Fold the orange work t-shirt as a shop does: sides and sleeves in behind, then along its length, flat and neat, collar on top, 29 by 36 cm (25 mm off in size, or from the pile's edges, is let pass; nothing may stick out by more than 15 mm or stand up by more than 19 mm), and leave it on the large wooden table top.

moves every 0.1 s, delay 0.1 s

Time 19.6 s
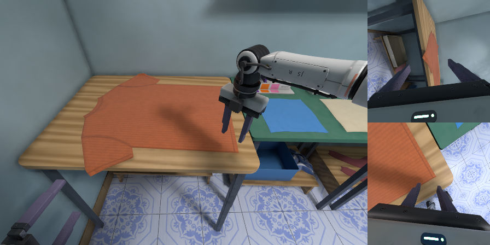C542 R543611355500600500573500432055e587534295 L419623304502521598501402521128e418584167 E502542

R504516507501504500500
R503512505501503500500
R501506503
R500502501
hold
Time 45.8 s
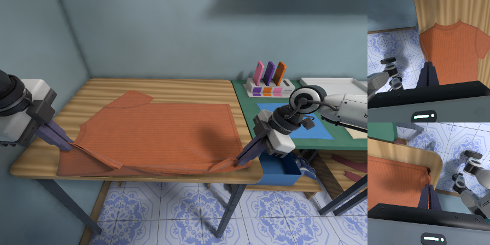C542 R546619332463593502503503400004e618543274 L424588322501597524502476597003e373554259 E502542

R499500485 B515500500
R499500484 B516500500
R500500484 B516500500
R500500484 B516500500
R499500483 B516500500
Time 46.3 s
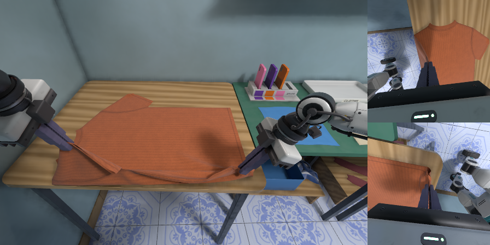C542 R545619324463593502503503400004e622543269 L424588322501597524502476597003e373554259 E502542

R499500483 B517500500
R500500483e506495492 B517500500
R499500484 B517500500
R499500484 B516500500
R499500484 B516500500
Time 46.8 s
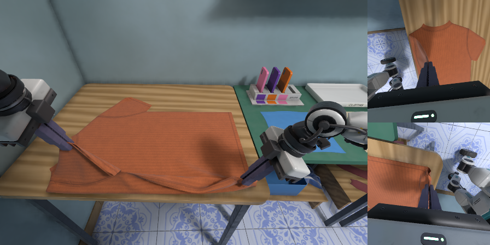C542 R545618315463593502503503400004e625541265 L424588322501597524502476597003e373554259 E502542

R500500485 B515500500
R500500486 B515500500
R499500486 B514500500
R499500486 B513500500
R500500487 B512500500
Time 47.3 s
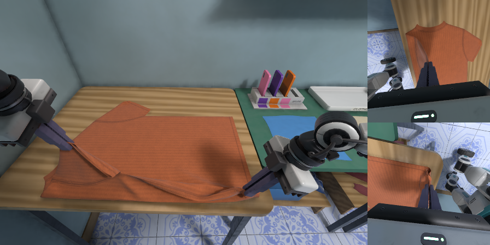C542 R545619307463593501503503400004e628541260 L424588322501597524502476597003e373554259 E502542

R500500488 B512500500
R500500490 B511500500
R499500491 B509500500
R500500492 B508500500
R500500493 B507500500
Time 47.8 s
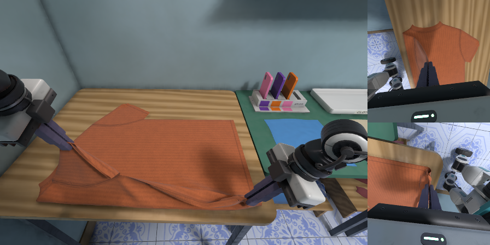C542 R545619301463593501503503400004e630541257 L424588322501597524502476597003e373554259 E502542

R500500494 B506500500
R499500495 B505500500
R500500497 B504500500
R500500498
hold
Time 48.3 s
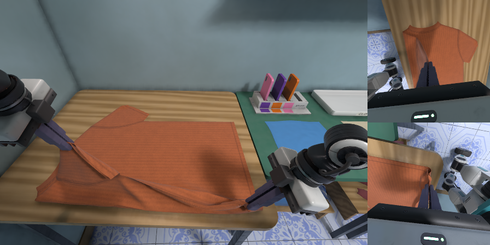C542 R545619298463593501503503400004e631541256 L424588322501597524502476597003e373554259 E502542

hold
hold
hold
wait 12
R500500501498501500500 L500502503499500500500
R500500502497503500500 L500504507497500500500e503497507
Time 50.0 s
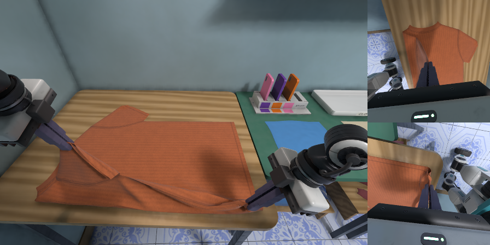C542 R545619298463593501503503400004e631541256 L424588322501597524502476597003e373554260 E502542

R500500504495504499500 L500505510496500500500e505496510
R500500505494505499500 L500506511496500500500e507499512
R500500506493506499500 L500508513495500500500e508500513
R500500506492506499500 L500510515493500501500e509495516
R500500507491507499500 L500512516493500501500
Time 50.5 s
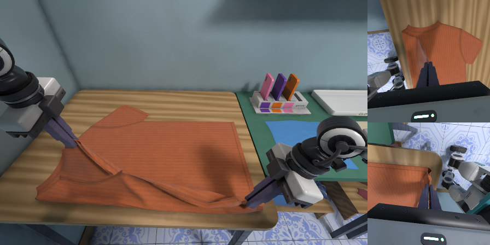C542 R545619300464593495495493400004e629541260 L424591328501599516502484599003e376553265 E502542

R500501508491508499500 L500513517493500500500e513499518
R500502508490508499500 L500515518492500500500e515499519
R500503508489509498500 L500517518491500501500e518499521
R500504509489509498500 L500519517491500501500
R500505509489509498500 L500520516492500501500
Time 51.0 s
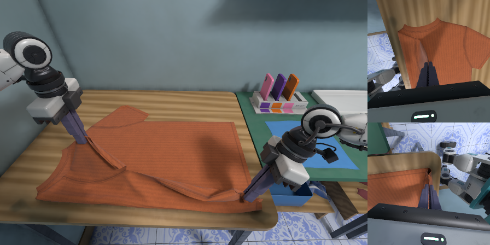C542 R544619305464592483480475405004e624542268 L424599337500600500502500600003e384552276 E502542

R500505508489510499500 L500521515492500501500
R500505508489510499500 L500522514491500500500
R500506507489509498500 L500523513491500500500
R500506507489509498500 L499523512491500501500
R500506506489509499500 L499522510492500501500
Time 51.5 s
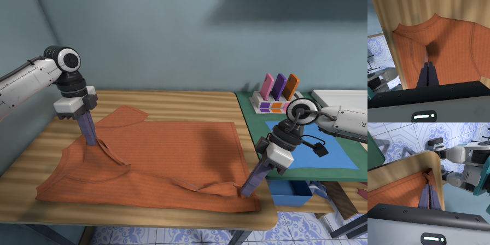C542 R544622309463587468462455420004e616545276 L424613346500598480502520598003e401554290 E502542

R500507505490508499500 L500521508493500501500
R499507504491507499500 L500520506
R499506504492507499500 L499518505499500501500
R500505503493506499500 L499516503
R500504502494505499500 L500514503
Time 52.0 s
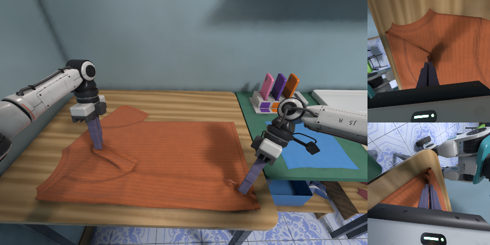C542 R544626312459581459450442435004e611549280 L423623349499596471502529596003e413556295 E502542

R500504502495504499500 L500512502
R500503502496503499500 L500509501
hold
L500501500
hold
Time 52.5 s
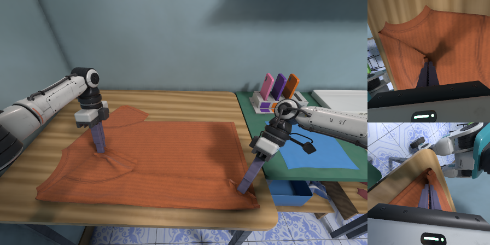C542 R544627313458579455446439442004e609550282 L424628350499596471502529596003e414557295 E502542

hold
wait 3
L500497500500501499500
R500500500500501501500 L500494500
R500499499 L500492500
R500498499501500500500 L500490499
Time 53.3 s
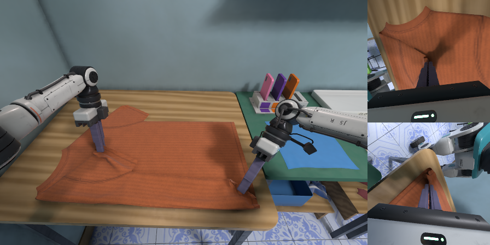C542 R544627313457579456446438442004e610550281 L423627350500596471503529596003e414557295 E502542

R500498499501499500500 L500488498501500500500
R500498499501498500500 L500487498
R500498499502498500500 L500486496501500500500
R500497499503498500500 L500483495502500500500
R499497497503498501500 L500481493503500500500e480494491
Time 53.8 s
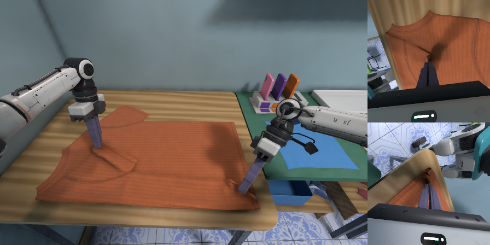C542 R544626312458580457448440439004e611549281 L424619349499596474503526596003e409555293 E502542

R499496497503498501500 L499478490504500499500e475493488
R500496496504497501500 L499475485505500499500e470491484
R500496496505496500500 L499474480506500499500e467486481
R500497495505495500500 L500472476506500499500e467483478
R501497494505495501500 L500472473506499499500e469484476
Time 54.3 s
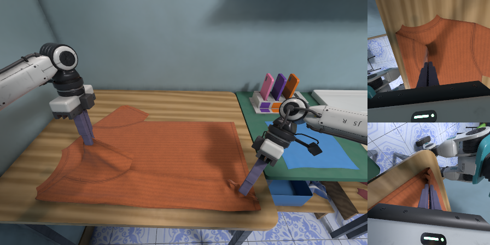C542 R544624310460583461453445431004e614547278 L423606341499599485503515599003e394551285 E502542

R501496494506495501500 L499472471507499499500
R500495494507495501500 L499472470507500499500
R499496494507495501500 L499474470506500500500
R500497494507495501500 L499477471504500500500
R501497493507494501500 L499480472503500499500
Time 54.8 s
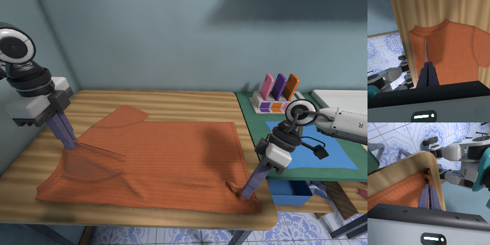C542 R544622306462587469462454420004e619545273 L423590323500600499502501600003e377543268 E502542

R500497492507494501500 L499482472503500499500
R500497492507494501500e507494492 L499483472503500500500
R501497492507494501500 L500485472502500500500
R500497493507494501500 L500488475
R500498493506495501500 L499492478501500499500
